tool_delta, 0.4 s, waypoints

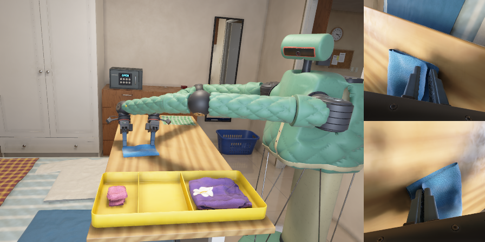R -130 518 1298, 2 86 -50, 25 -49 -83, 3. L -276 518 1261, 14 84 -53, -19 55 81, 16. Base. Camera 546, 2 28 96, 100 -7 0

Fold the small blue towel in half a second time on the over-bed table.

R500500501500500500497 L499496481489498500500 B500500500
